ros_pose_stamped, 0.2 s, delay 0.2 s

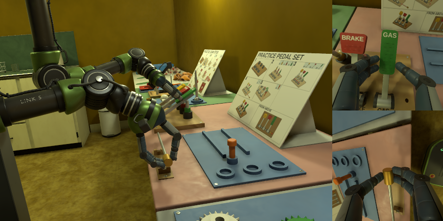R 455 -68 52, 36 -3 -93, -92 -16 -35, 15, tips 0 -15 144, 12 17 146, -12 17 146. L 496 393 110, 68 15 -72, 18 -98 -3, 35, tips 0 26 145, 12 -26 146, -12 -26 147. Base. Camera 492 -644 325, -5 97 -25, 100 3 -8
right_pose: {position: {x: 0.4547, y: -0.0677, z: 0.0525}, orientation: {x: -0.745, y: 0.641, z: -0.150, w: 0.107}}
right_gripper: {position: 0.0152}
right_thumb: {thumb_x: 0.0000, thumb_y: -0.0150, thumb_z: 0.1437}
right_index: {index_x: 0.0115, index_y: 0.0171, index_z: 0.1458}
right_middle: {middle_x: -0.0115, middle_y: 0.0174, middle_z: 0.1463}
left_pose: {position: {x: 0.4958, y: 0.3930, z: 0.1096}, orientation: {x: -0.923, y: -0.079, z: -0.374, w: 0.047}}
left_gripper: {position: 0.0352}
left_thumb: {thumb_x: 0.0000, thumb_y: 0.0259, thumb_z: 0.1448}
left_index: {index_x: 0.0115, index_y: -0.0262, index_z: 0.1465}
left_middle: {middle_x: -0.0115, middle_y: -0.0264, middle_z: 0.1468}
base: {forward: 0.0000, left: 0.0000, turn_left: 0.000}

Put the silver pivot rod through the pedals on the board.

right_pose: {position: {x: 0.4704, y: 0.0249, z: 0.0531}, orientation: {x: -0.746, y: 0.642, z: -0.127, w: 0.122}}
right_gripper: {position: 0.0005}
right_thumb: {thumb_x: 0.0000, thumb_y: 0.0069, thumb_z: 0.1321}
right_index: {index_x: 0.0115, index_y: -0.0030, index_z: 0.1379}
right_middle: {middle_x: -0.0115, middle_y: -0.0032, middle_z: 0.1379}
left_pose: {position: {x: 0.4660, y: 0.4160, z: 0.1524}, orientation: {x: -0.917, y: -0.112, z: -0.378, w: 0.061}}
left_gripper: {position: 0.0691}
left_thumb: {thumb_x: 0.0000, thumb_y: 0.0434, thumb_z: 0.1458}
left_index: {index_x: 0.0115, index_y: -0.0428, index_z: 0.1465}
left_middle: {middle_x: -0.0115, middle_y: -0.0429, middle_z: 0.1468}
